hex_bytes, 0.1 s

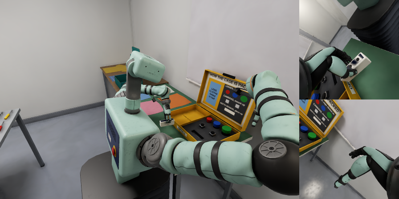R 425 374 504, 0 100 0, 90 0 43, 81, tips 13 -10 103, 18 89 104, 3 90 105. L 93 632 894, 1 100 0, -24 0 97, 21, tips 13 -22 104, 18 -55 105, 3 -55 105. Base. Camera 1556, -2 46 89, 100 4 0

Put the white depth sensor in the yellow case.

80080080080080080000080080080080080080080080080079D7C97F37F280371EED0800800800800800800800800800800800800
